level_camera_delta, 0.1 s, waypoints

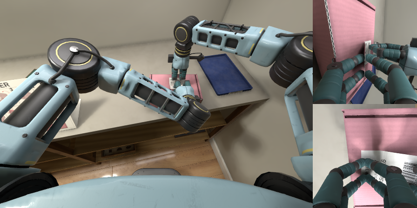R 100 443 430, 0 100 1, 0 1 -100, 0, tips 19 -4 129, 19 5 129, -19 7 129, -19 -3 129. L 101 422 342, 0 51 86, 0 -86 51, 0, tips 19 8 130, 19 -8 130, -19 -8 131, -19 7 129. Base. Head 0 58. Camera 537, 0 85 53, 100 0 0

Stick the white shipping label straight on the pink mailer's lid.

R500503500501499500501t500524486i500465475m500466475r500532474 L500500501500500500516t500508500i500491500m500490500r500509501 B500500500 E502498
